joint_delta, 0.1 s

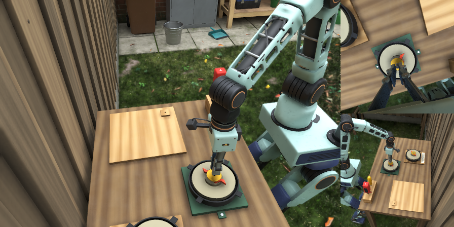R joints -26 13 2 115 0 52 33, 395 187 970, 0 0 -100, -10 -99 0, 10. Torso joints 321. Base. Camera 609 643 1603, -12 -75 -65, -99 17 -1

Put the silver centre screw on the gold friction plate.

R500501500502500497500490 B500500500
